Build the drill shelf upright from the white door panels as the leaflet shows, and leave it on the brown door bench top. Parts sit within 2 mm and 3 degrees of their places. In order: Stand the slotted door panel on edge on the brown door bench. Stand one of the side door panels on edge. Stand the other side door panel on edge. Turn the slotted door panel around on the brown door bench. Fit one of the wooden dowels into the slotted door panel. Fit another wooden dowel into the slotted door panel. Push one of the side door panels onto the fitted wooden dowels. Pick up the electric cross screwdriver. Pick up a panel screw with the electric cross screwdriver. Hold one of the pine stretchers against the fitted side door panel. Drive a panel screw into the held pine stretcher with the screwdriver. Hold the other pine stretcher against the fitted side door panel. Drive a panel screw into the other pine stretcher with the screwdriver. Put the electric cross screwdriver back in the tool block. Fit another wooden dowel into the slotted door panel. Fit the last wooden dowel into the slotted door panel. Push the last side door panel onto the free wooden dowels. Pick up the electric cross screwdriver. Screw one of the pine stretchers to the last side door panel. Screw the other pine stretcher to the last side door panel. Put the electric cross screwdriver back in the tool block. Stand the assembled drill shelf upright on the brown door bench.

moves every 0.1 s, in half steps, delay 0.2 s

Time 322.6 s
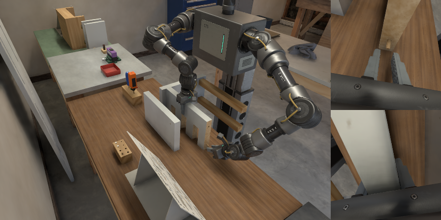C537 R527705517500600500415500448035e483607546 L556729469457557570585501552022e627637422

hold
hold
hold
hold
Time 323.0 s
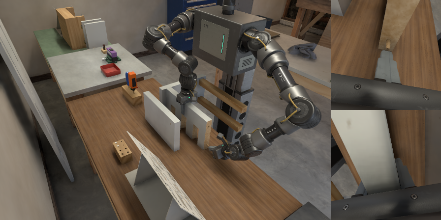C537 R527705517500600500415500448035e483607547 L556729469458557570586501552000e626637422

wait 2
L498500502
L497500507
R502500500 L496500509
R502500498 L494498511
R503500495 L492498514
R507498493 L489498518
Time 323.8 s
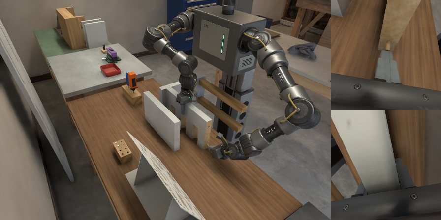C537 R527705517500600500415500448035e483607546 L555729470458557570586501552000e626637422

R508498490 L486500525502500500500
R510498486 L481500530
R511500484 L480500532e482510499
R513500481 L480500534
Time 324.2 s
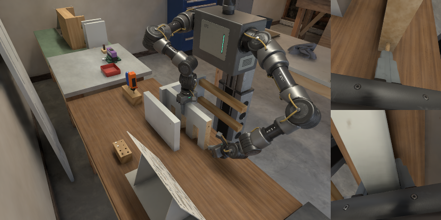C537 R527705517500600500415500448035e483607547 L555729471458559569585500552000e626637422

R514500479 L480500534
L478500535
hold
hold
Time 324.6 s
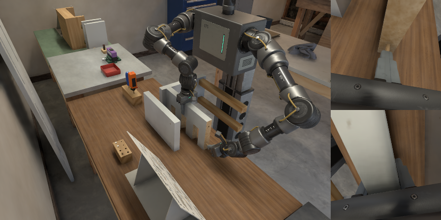C537 R527705517500600500415500448035e483607547 L555729472458560568585500553000e625637422

R513500481 L480500532
R511500484 L481500530
R508498490 L486500523
R505498495 L491498516
R504498497 L497492505
R502498500 L503482493
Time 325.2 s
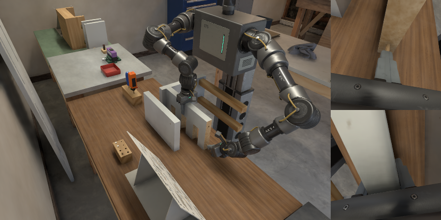C537 R527705517500600500415500448035e483607547 L555729472458559569585500552000e625637422

L505458485498502502500
R500500502 L506436477496504501500
L492404481492506501500
L479380488490508502500
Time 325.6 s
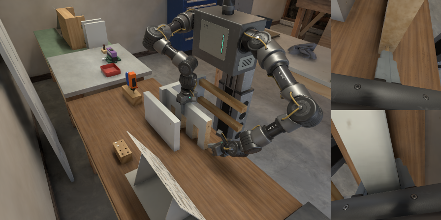C537 R527705517500600500415500448035e483607546 L555723470458559569586501551000e627635421

L473366495486508503500
L467362496486510503510
L459376498482512503508e490452490
L446392496478516502512e458460483
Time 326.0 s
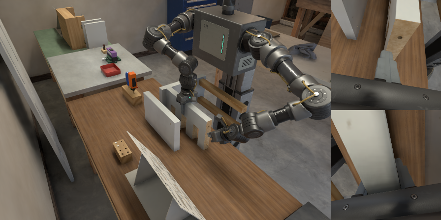C537 R527705517500600500415500448035e483607546 L551699467460563566588506547000e633622419

L428426495468522504500
L409456493460526505512
L395484491454530507500
L386498491450532505504
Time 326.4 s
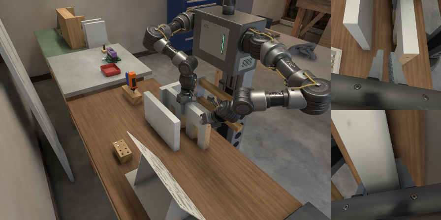C537 R527705517500600500415500448035e483607547 L539681466466574558593516533018e626614417

L384504489448534506500
L382504488448534506500e339472522
L379506486446534506500e342466536
L377504487445534508500e346464545
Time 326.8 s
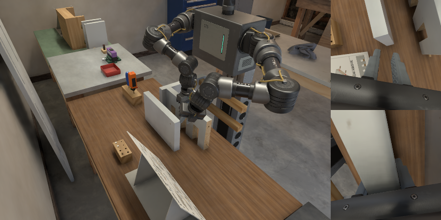C537 R527705517500600500415500448035e483607546 L517680464473589537596527504022e596612416

L379506486445534508500e360468557
L379510486447534508500e368472568
L379522486446534506500
L377540487446534506500
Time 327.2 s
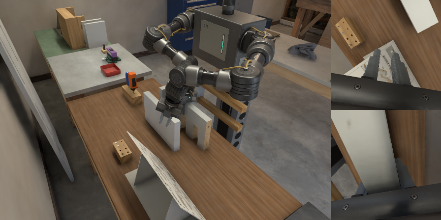C537 R527705517500600500415500448035e483607546 L492681462473596510591528471022e566605425

L375556487447534508500
L379568486447532510500
L388570489449530510500
L399564491454528507500
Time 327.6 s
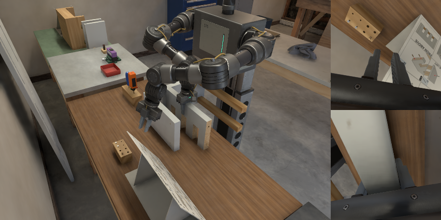C537 R527706517500600500415500448035e483607546 L468689460468593482580517442022e543605442

L421548493465522507500
L448532494477514506500
L475518497489508504500
hold
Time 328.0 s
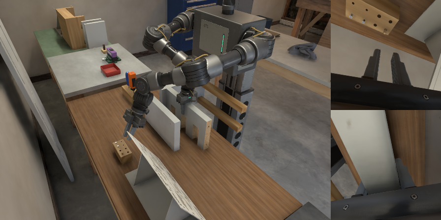C537 R527705517500600500415500448035e483607546 L450699458460585465569503427022e529613460

hold
hold
hold
hold
L502502500
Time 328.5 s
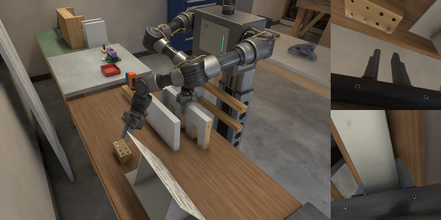C537 R527705517500600500415500448035e483607547 L447701458457582462566500425022e527615463

hold
L502502502
hold
hold
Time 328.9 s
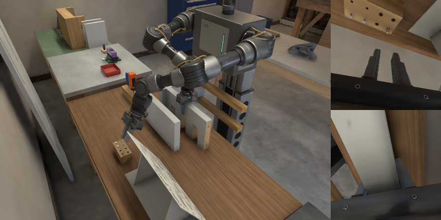C537 R527705517500600500415500448035e483607547 L447702458457582463566500425022e527616463

hold
L498506498
L495514495
L490526492498500500500
L486536488
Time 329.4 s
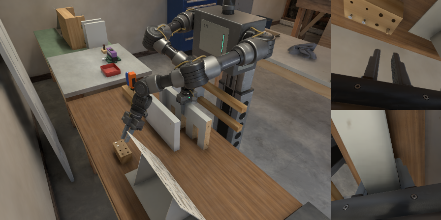C537 R527706517500600500415500448035e483607547 L447702458457582463566500425022e527616463

L481544487
L483548485
L486544488
L490538492
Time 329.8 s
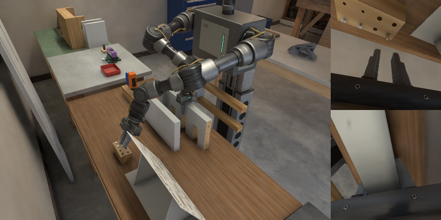C537 R527706517500600500415500448035e483607547 L444711455457582462566500425022e526622467

L495530497
L498524498
L498518500
L500516502
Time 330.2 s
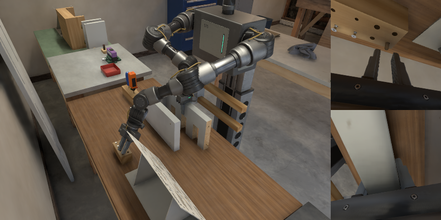C537 R527706517500600500415500448035e483607547 L442718453457582462566500425022e525629474

L502512500
L502508500
hold
L500500502
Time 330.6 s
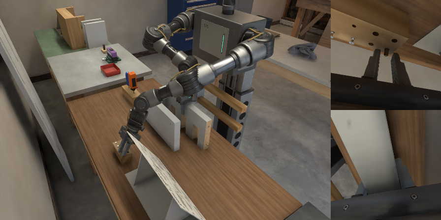C537 R527706517500600500415500448035e483607547 L442721453457582462566500425022e525632476

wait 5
L500498500
hold
hold
hold
L500498502500500500478
hold
hold
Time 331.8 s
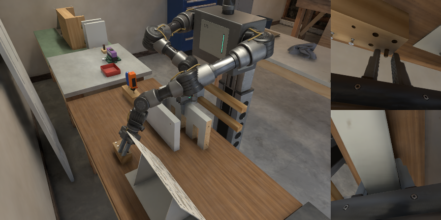C537 R527706517500600500415500448035e483607547 L442722453457582462566500425022e525633476

hold
hold
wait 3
L502494500
L500490500
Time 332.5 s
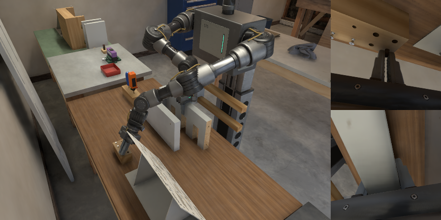C537 R527706517500600500415500448035e483607547 L442721454457582462566500425006e525633476

L500480500
L500470500
L500456500
L504446501
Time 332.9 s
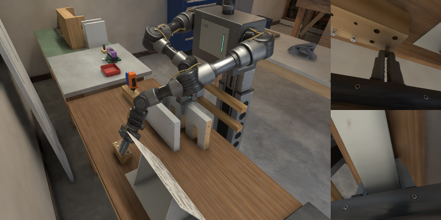C537 R527706517500600500415500448035e483607547 L442719454457582462566500425006e525631475

L514436501506496499500e506442458
L535436502514490497500e516438444
L564448506526482495500e535444424
L589462510536478495500e555458406
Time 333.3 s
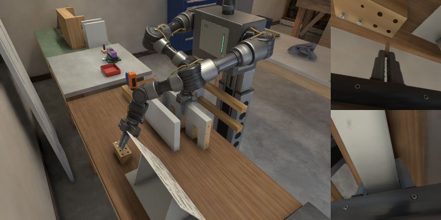C537 R527706517500600500415500448035e483607547 L443708454458583463567501426006e526623468

L612478511544472494500
L627490513551468492500
L633498516555466492500
L633498516553466492500
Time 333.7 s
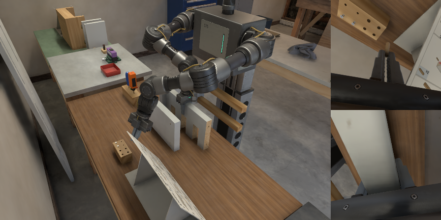C537 R527706517500600500415500448035e483607547 L462701455465591478579516440006e535614451

L634496517553466492500
L631494516553466492500e624516426
L631492516555466492500e634516434
L630486518555466492500e644512442
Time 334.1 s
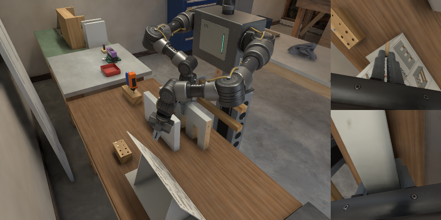C537 R527706517500600500415500448035e483607547 L485700457472596502590527465006e557616431

L632482518555466492500
L629478516555468492500
L629476516555466492500
L627474517556466494500
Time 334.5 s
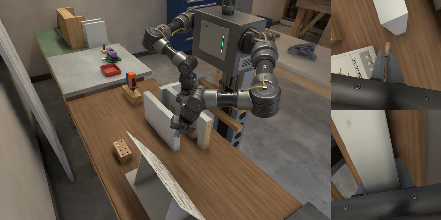C537 R527706517500600500415500448035e482607547 L514697460473591533596528501006e585619419

L627472515554466494500
L625470513554468494500
L618472512551470492500
L604474511546472493500
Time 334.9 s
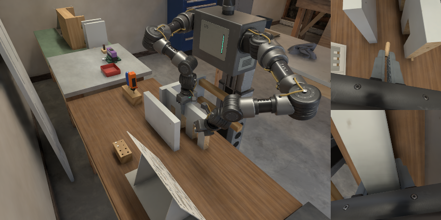C537 R527706517500600500415500448035e482607547 L539692463467576556593517532006e617620416

L577480508534478496500
L552488504524486498500
L525494501512494500500
L508498500
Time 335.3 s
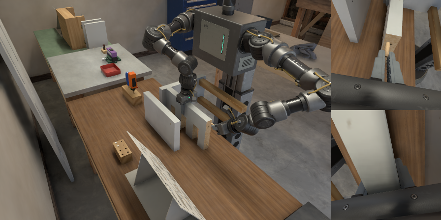C537 R527706517500600500415500448035e482607547 L557687464459560568586502551006e642615421

hold
hold
L500504502
L499512504
L496522509
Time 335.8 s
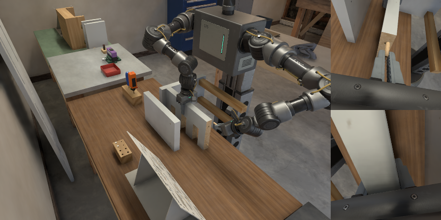C537 R527706517500600500415500448035e482607547 L559687464458557570585500552006e645613422

L494528511
L494536513
L493540516
L491536518
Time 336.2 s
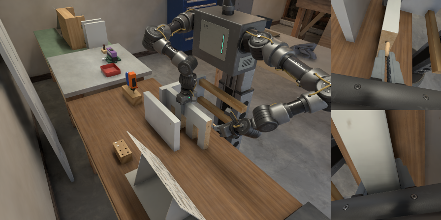C537 R527706517500600500415500448035e482607547 L559690465458557570585500552006e643615422

L491530518
L491520516e485508497
L492512514e487502496
L494504509
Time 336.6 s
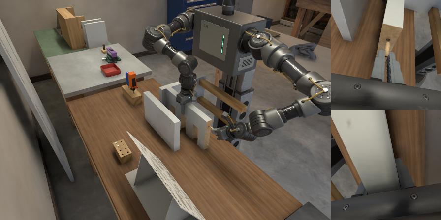C537 R527706517500600500415500448035e482607547 L557698469458557570585500552006e639620421

L497500507
L499498504
hold
hold
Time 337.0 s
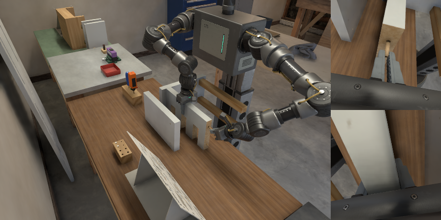C537 R527706517500600500415500448035e483607547 L556699471458558570585500552006e637620420

hold
L500500502
L498500502
L497498505500500502500
L497498505
L497498507
L497500507
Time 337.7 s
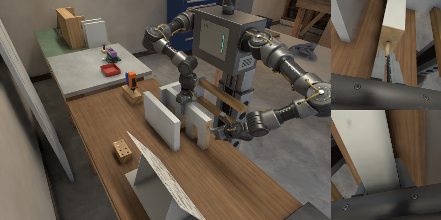C537 R527706517500600500415500448035e483607547 L555699471457557570585500552006e637620420

R502498500 L496500509
L494500511
R504498497 L492500514
L491500516
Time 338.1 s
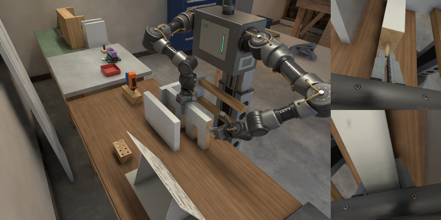C537 R527706517500600500415500448035e482607547 L555699472457557570585500552006e637621420

R505498495 L489500516
L489500518
R507498493 L490500520
L490500520
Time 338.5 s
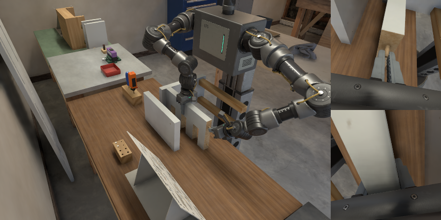C537 R527706517500600500415500448035e482607547 L554699473457558569585500552006e636621420

L490500520
hold
hold
L493500516
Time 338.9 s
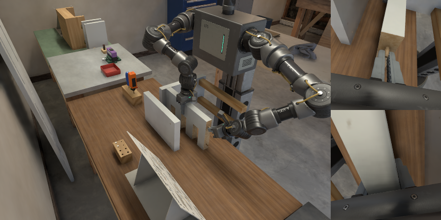C537 R527706517500600500415500448035e482607547 L554699473457558569585500553006e636621420

R507498495 L494500511502500502516
R505498495 L496500509
R504498497 L497498505
R502500500 L503500495
L507500493
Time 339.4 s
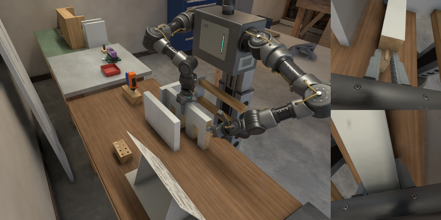C537 R527705517500600500415500448035e483607546 L553699475457557570585500553022e635622420

hold
R500498502
hold
L502500498
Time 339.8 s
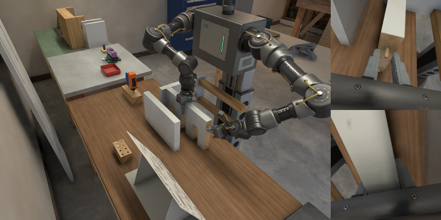C537 R527706517500600500415500448035e483607547 L554699474457557570585500553022e636621420

L505498493
L508498488
L512498486
L512500486
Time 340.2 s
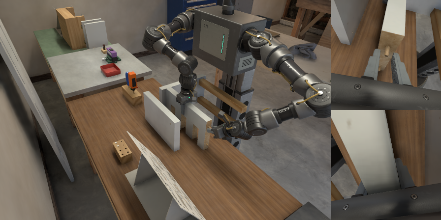C537 R527706517500600500415500448035e483607547 L554699473457557570585500553022e636621420

L506500489
hold
hold
L500500502500500500478
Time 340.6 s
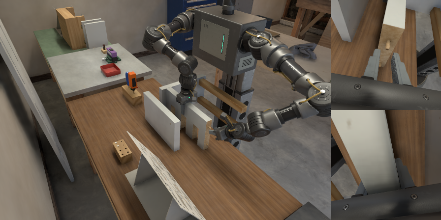C537 R527706517500600500415500448035e483607547 L556699470457557570585500553022e638620421

hold
hold
hold
hold
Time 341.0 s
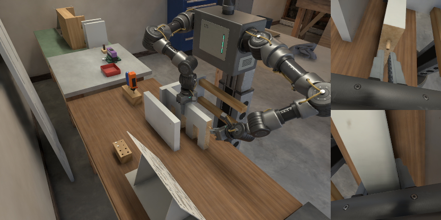C537 R527706517500600500415500448035e483607547 L556699470457557570585500553002e638620421

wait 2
R502498500 L498498502
L497498505
L496500509
R504498497 L496500511
R505498495 L494500513
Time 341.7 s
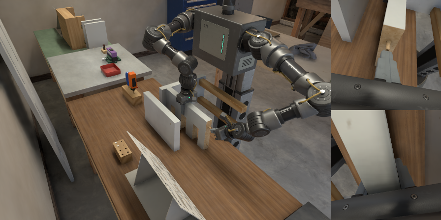C537 R527706517500600500415500448035e483607547 L555699470457557570585500553000e638620421

R507498493 L489500518
R508498488 L486500525
R512498486 L483500530
R513498483 L482500532
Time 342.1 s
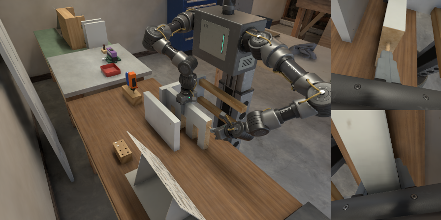C537 R527706517500600500415500448035e482607547 L555699471457558569585500553000e638620421

R515498481 L480500534
R514498479
L480500534
R516498479
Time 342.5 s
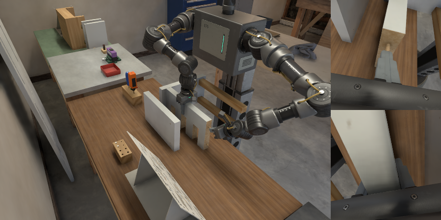C537 R527706517500600500415500448035e482607547 L554699472457559568584500554000e637621420

L480500536
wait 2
R515498481 L480500534
R513498483 L483500530
R512498486 L486500525
R508498490 L490498520
R505500495 L496496511
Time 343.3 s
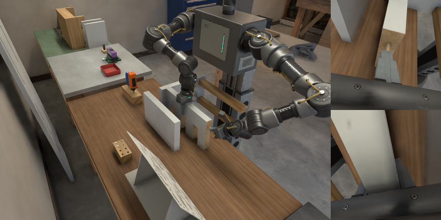C537 R527706517500600501415500448035e482608547 L554699472457559568584500554000e637621420

R504502499500500500526 L502492502
R502502502e504496497 L506486491
R500504502500500500537e505496495 L513484481
L514486479
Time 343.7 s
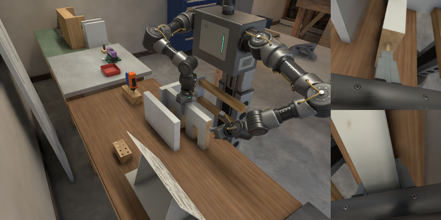C537 R527706517500600501415500448035e483607547 L554698472457558569585500553000e637621420

L511488484
L505492493
R498496502 L502496498
R500476502
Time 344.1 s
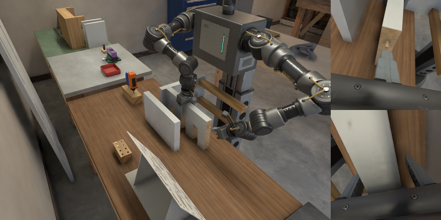C537 R527706517500600501415500448072e483607546 L557696468457557570585500553000e640618421

R500450500
R500416498
R502394500
R500400502
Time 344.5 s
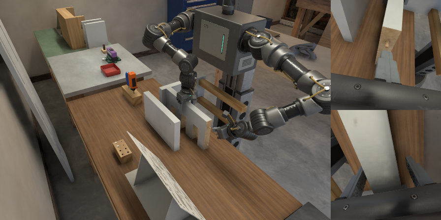C537 R527701517500600500415500448072e483603547 L557695468457557570585500553000e641618421

R500428502
R500462500
R500486500
R500498500
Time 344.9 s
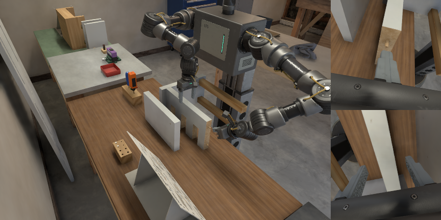C537 R527683518500600500415500448072e482590549 L557695468457557570585500553000e640618421

hold
hold
R500496502 L500496502
R500484500e502478500 L500484500e498482498
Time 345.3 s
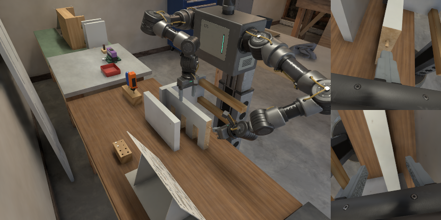C537 R527681517500600501415500448072e482588549 L557695468457557570585500553000e640618421

R500468500e502460500 L500466500e498466498
R498452500e502450500 L500450500e500454500
R500442502e500446502 L500442502e502450500
R500448502e500450502 L498448502e500454500
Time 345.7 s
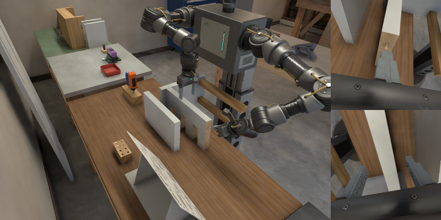C537 R527677517500600501415500448072e482584549 L557691468457557570585500553000e641614421

R500458502e500458500 L498458502e498458500
R500456500e500458500 L500458500e498456500
R500456500e500456500 L500456500e500456500
R500460500e500460500 L500458500e498458500
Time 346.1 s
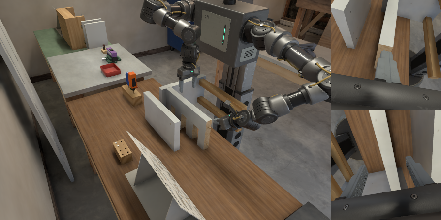C537 R527666518500600501415500448072e482574549 L557680468457557570585500553000e641605421

R500472502e501468496 L500470502e494464499
R500486500
hold
hold
